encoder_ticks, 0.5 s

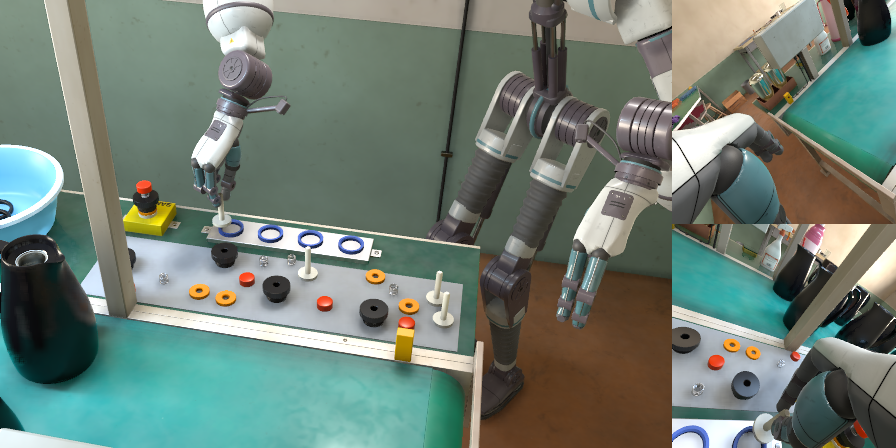R joints -62 136 45 106 36 -35 85, 716 -193 108, 1 0 -100, 97 24 1, 0, tips 21 42 153, 24 70 155, 9 53 85. L joints 13 39 27 128 34 -96 21, 516 522 251, 0 0 -100, -94 -34 0, 119, tips 21 14 152, 30 -130 154, 6 -130 154. Torso joints 514. Base. Camera 1368 933 992, -53 -61 -59, -77 64 3
1337,3600,2564,3250,2453,1650,3016,0,21,42,153,24,70,155,9,53,85,2201,2490,2353,3502,2440,955,2288,119,21,14,152,30,-130,154,6,-130,154,514,0,0,2048

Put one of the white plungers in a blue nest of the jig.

1321,3583,2569,3277,2421,1632,3037,0,22,47,152,25,64,153,8,54,83,2202,2490,2352,3502,2439,954,2288,119,21,13,152,30,-130,154,6,-130,154,514,0,0,2048
